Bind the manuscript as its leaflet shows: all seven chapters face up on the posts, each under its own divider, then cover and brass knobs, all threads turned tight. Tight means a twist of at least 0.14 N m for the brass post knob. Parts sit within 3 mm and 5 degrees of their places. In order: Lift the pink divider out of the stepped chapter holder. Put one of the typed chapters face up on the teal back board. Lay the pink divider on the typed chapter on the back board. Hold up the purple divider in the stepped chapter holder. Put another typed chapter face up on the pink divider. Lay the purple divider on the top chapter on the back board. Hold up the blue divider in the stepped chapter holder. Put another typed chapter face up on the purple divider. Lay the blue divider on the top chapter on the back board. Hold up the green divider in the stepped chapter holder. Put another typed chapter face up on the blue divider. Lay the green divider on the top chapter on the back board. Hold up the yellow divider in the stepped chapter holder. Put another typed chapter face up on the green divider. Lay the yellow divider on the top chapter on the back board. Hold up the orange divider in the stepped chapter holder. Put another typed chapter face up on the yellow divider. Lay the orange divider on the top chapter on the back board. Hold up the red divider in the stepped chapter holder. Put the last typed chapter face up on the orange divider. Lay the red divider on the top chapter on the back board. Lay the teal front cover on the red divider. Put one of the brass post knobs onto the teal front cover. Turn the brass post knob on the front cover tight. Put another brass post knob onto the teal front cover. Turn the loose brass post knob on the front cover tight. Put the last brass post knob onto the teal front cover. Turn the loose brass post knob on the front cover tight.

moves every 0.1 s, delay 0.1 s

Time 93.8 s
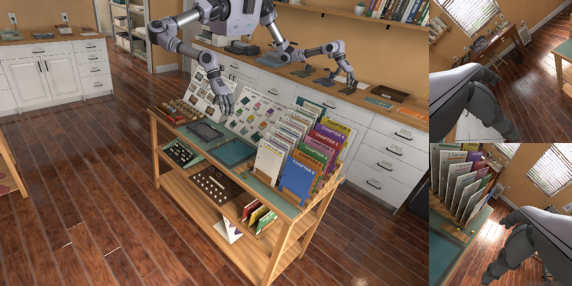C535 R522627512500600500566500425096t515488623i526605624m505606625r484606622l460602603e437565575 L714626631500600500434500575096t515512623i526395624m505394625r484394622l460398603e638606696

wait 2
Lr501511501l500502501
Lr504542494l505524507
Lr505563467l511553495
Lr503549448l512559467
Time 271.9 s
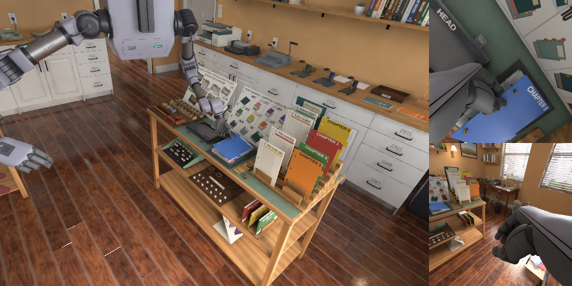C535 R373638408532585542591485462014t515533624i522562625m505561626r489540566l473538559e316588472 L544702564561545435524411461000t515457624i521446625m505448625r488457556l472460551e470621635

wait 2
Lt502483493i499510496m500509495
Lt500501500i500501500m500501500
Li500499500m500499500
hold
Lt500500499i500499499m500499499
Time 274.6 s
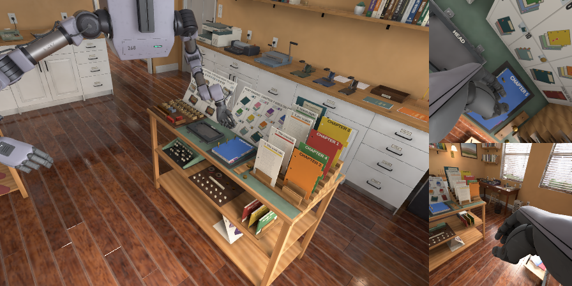C535 R373638408532585542591485462014t515533624i522562625m505561626r489540566l473538559e316588472 L546678564564542436514411456013t515467625i522439625m505439626r489460566l473462559e476610646

L534450480506502485500
L533451480505502486500
L534449480505501486500
L534450481505501486500
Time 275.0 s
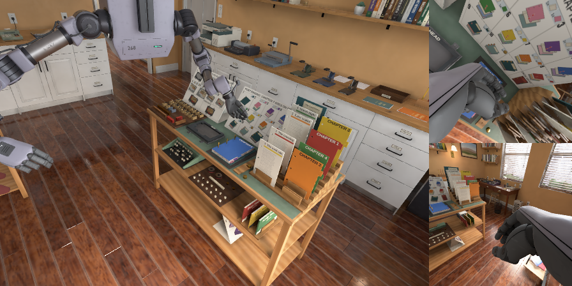C535 R373638408532585542591485462014t515533624i522562625m505561626r489540566l473538559e316588472 L560657556570533437495414449013t515467625i522439625m505439626r489460566l473462559e490610644

L534450481506502485500
L532453482505502486500
L529456483505501488500
L525463486504501489500
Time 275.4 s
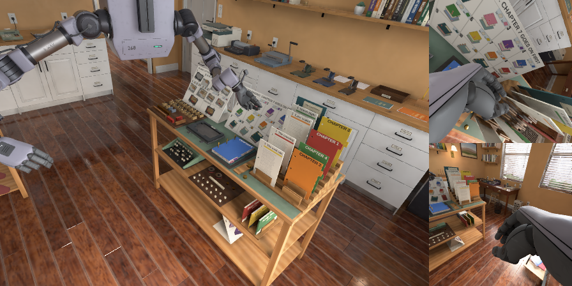C535 R373638408532585542591485462014t515533624i522562625m505561626r489540566l473538559e316588472 L573639549573525437479420444013t515467625i522439625m505439626r489460566l473462559e505608638

L517475490502501492500
L509487495501500496500
L504494498
hold
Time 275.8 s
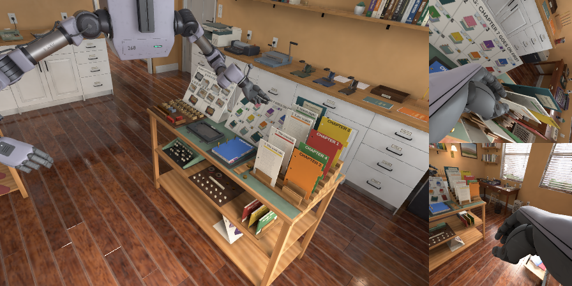C535 R373638408532585542591485462014t515533624i522562625m505561626r489540566l473538559e316588472 L581627544575519437469425441013t515467625i522439625m505439626r489460566l473462559e513608633

hold
hold
B501500502
B503501508
B506503518
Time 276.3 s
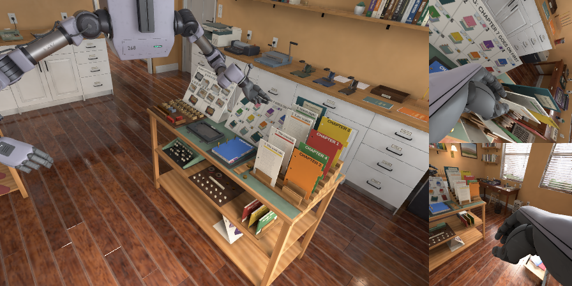C535 R374638408531585542591485462014t515533624i522562625m505561626r489540566l473538559e316588471 L581627544575519437469425441013t515467625i522439625m505439626r489460566l473462559e513608633

B510505529
B514507538
B517509547
B519510554
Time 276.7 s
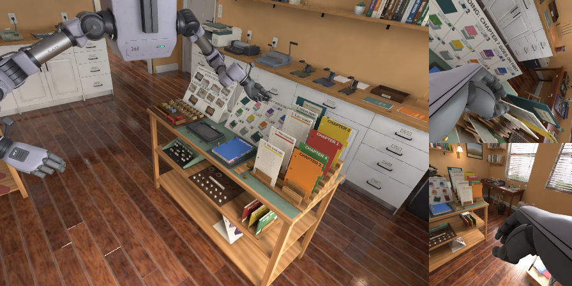C535 R385638404529585544593485467014t515533624i522562625m505561626r489540566l473538559e327588462 L584627553579519442473425439013t515467625i522439625m505439626r489460566l473462559e511608638

B522511561
B524512567
B526514574
B527514577
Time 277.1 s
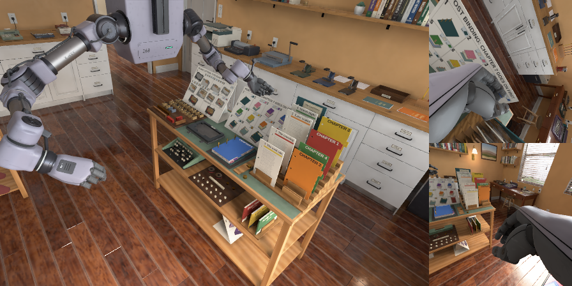C535 R426638395520585548598485486014t515533624i522562625m505561626r489540566l473538559e355588443 L592627579589519458485425435013t515467625i522439625m505439626r489460566l473462559e505608648

B528515581
B529516584
B530516584
B530516583
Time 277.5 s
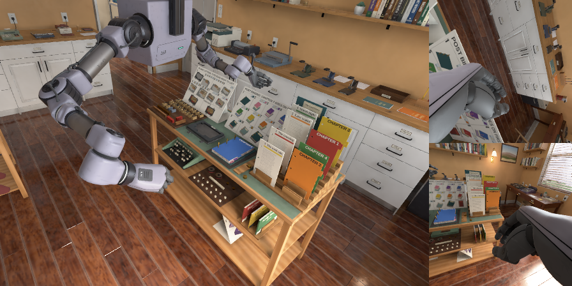C535 R476638395508585552599485509014t515533624i522562625m505561626r489540566l473538559e396588425 L595627613596519479500425434013t515467625i522439625m505439626r489460566l473462559e494608660

B529516582
B527515580
R500501500500500500500 B526514576
B525513571
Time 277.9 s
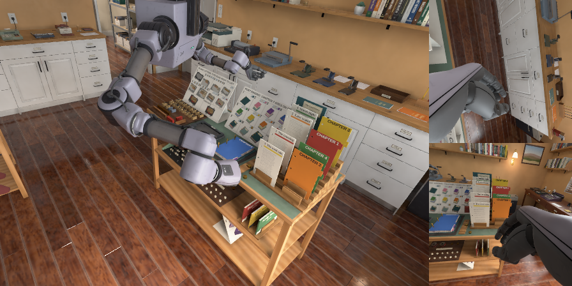C535 R527638408495585552593485532014t515533624i522562625m505561626r489540566l473538559e441588417 L590626648598519503516425436013t515467625i522439625m505439626r489460566l473462559e480608669

B523512564
R499500500 B521511560
L500500500501500500500 B518509551
B516507544
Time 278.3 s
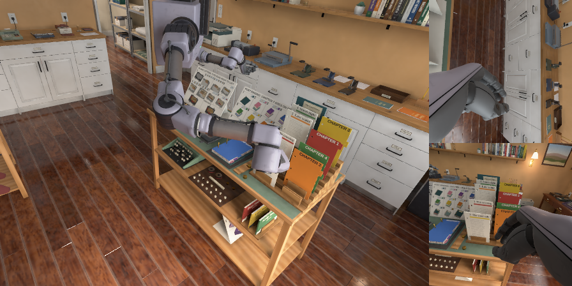C535 R560638424486585551586485548014t515533624i522562625m505561626r489540566l473538559e479589419 L581626671596519520527425440013t515467625i522439625m505439626r489460566l473462559e468608674

B512506534
L499500500 B509504524
B505503515
hold
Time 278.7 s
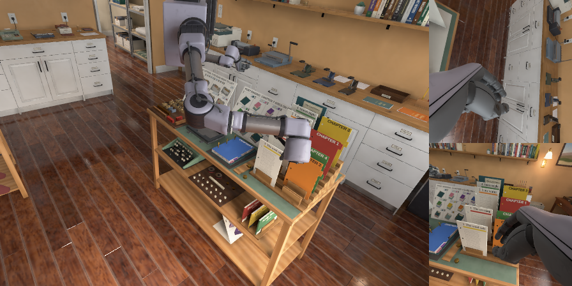C535 R582638439480585548580485559014t515533624i522562625m505561626r489540566l473538559e498588423 L572627687593519532535426443013t515467625i522439625m505439626r489460566l473462559e461608675

hold
hold
hold
hold
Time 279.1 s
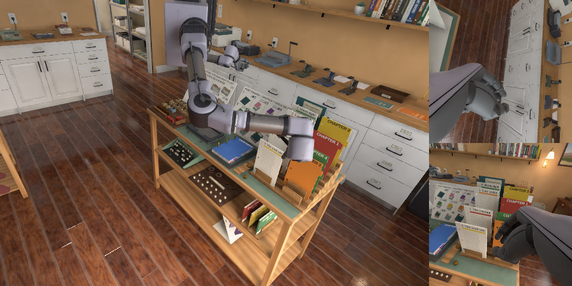C535 R584638441480585548579485559014t515533624i522562625m505561626r489540566l473538559e500588424 L571627688593519533535426443013t515467625i522439625m505439626r489460566l473462559e460608675

R506500501
R514499502501501499500
R528499504502502497500
R538499507503503496500
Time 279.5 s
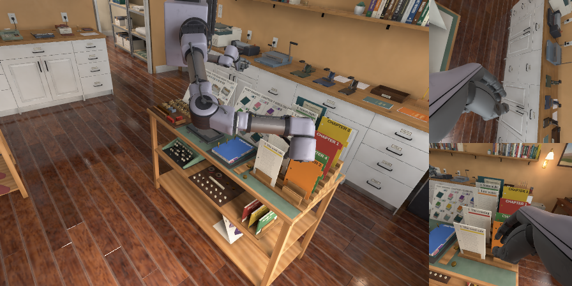C535 R586638441480585549579484559014t515533624i522562625m505561626r489540566l473538559e502591426 L571627688593519533535426443013t515467625i522439625m505439626r489460566l473462559e460608675

R547500515504503495500
R549501522504503495500
R548503530504503496500
R545504535503504496500
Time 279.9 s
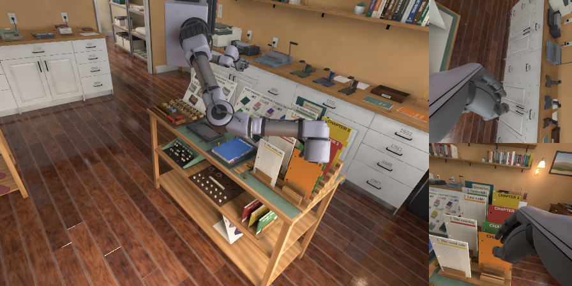C535 R605638446488583554581476554014t515533624i522562625m505561626r489540566l473538559e518600437 L571627688593519533535426443013t515467625i522439625m505439626r489460566l473462559e460609674

R540505535503504496500
R534505530502503496500
R525504523502502497500
R515502515501501498500
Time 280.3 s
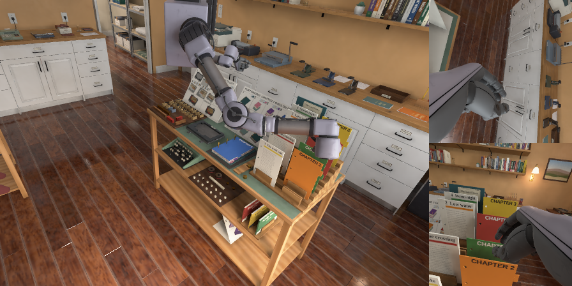C535 R622640460495581559581470549014t515533624i522562625m505561626r489540566l473538559e532604449 L571627688593519533535426443013t515467625i522439625m505439626r489460566l473462559e460609674

R506501506500501499500
hold
hold
hold
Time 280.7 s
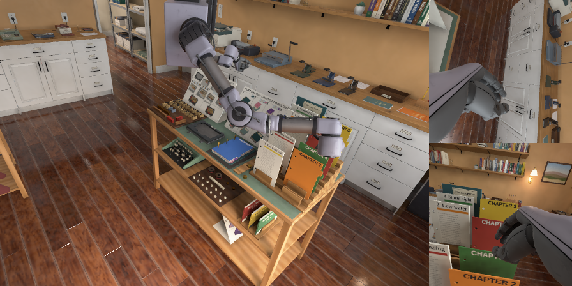C535 R626640464497580559582468548014t515533624i522562625m505561626r489540566l473538559e535605452 L571627688593519533535426443013t515467625i522439625m505439626r489460566l473462559e460608675

R498506502
R496513505
R493519508
R493521509
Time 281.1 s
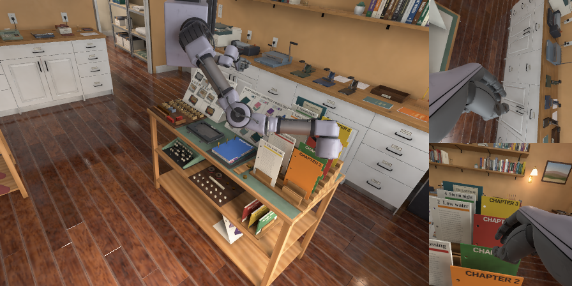C535 R625644465497580560582468548014t515533624i522562625m505561626r489540566l473538559e534606453 L571627688593519533535426443013t515467625i522439625m505439626r489460566l473462559e460608675

R494519508
R495515507t500501501m500498500
R497509504t500504501i500497501m500495500
Rt500505500m500494500
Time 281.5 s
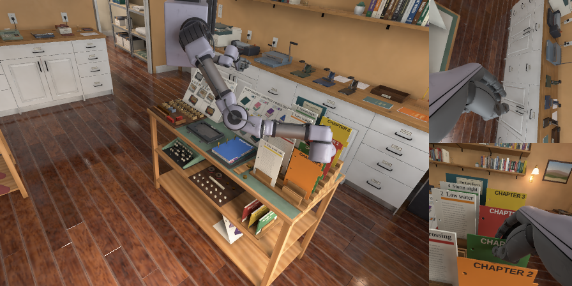C535 R623650468497580560581467548013t515533624i522562625m505561626r489540566l473538559e532609454 L571627688593519533535426443013t515467625i522439625m505439626r489460566l473462559e460608675

Rt500507500i500495500m500494500
Rt500506500i499493500m500494500
Rt500501500i499494500m500495500
Rt500502499i500495499m500499499
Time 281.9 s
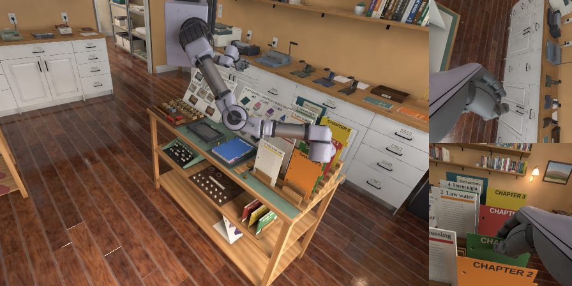C535 R623650468498581559581467548001t515539625i521555626m505554626r489540566l473538560e531610454 L571627688593519533535426443013t515467625i522439625m505439626r489460566l473462559e460608675

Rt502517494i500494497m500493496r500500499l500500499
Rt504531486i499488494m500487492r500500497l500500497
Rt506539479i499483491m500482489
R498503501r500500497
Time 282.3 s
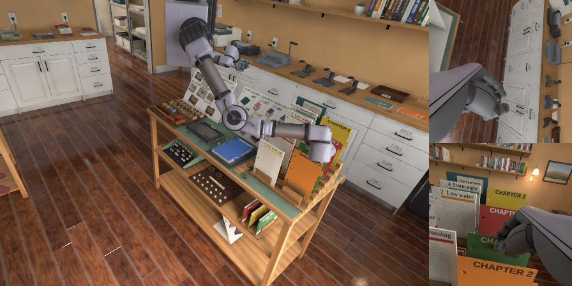C535 R623650468498581558581467549000t514542624i521554625m505553626r489540564l473538558e531610454 L571627688593519533535426443013t515467625i522439625m505439626r489460566l473462559e460608675

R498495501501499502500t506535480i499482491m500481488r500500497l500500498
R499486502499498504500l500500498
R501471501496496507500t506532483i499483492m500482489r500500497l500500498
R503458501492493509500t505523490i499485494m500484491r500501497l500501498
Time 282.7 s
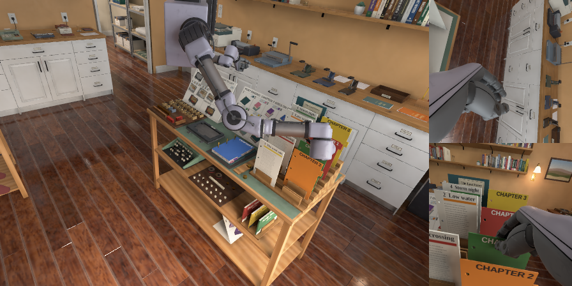C535 R622647469494582557581471550000t514544623i521555625m505554626r489540560l473538555e531610454 L571627688593519533535426443013t515467625i522439625m505439626r489460566l473462559e460608675

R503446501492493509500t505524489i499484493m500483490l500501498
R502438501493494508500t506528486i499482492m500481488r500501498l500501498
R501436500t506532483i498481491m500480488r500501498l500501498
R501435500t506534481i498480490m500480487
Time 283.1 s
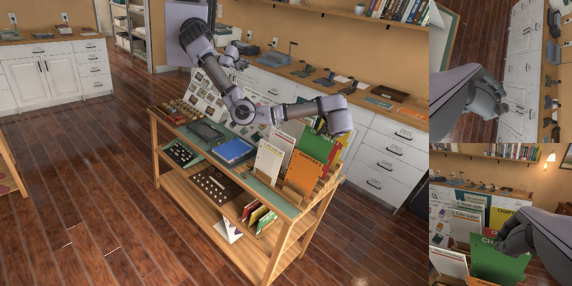C535 R623624469480586548579486560000t514543624i521554625m505553626r488541557l473539552e538603454 L571626688593519533535426443013t515467625i522439625m505439626r489460566l473462559e460608675

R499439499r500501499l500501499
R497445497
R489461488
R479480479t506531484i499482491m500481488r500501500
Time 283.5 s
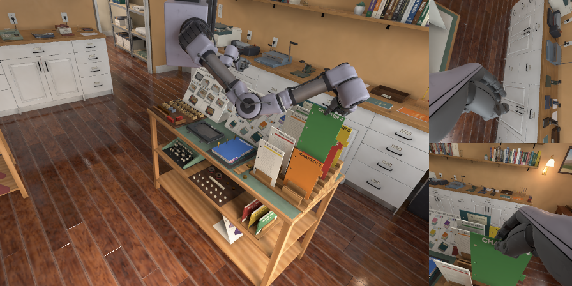C535 R622600468479586547579486560000t514543624i521554625m505553626r488542556l472540551e542595451 L571626688593519533535426443013t515467625i522439625m505439626r489460566l473462559e460608675

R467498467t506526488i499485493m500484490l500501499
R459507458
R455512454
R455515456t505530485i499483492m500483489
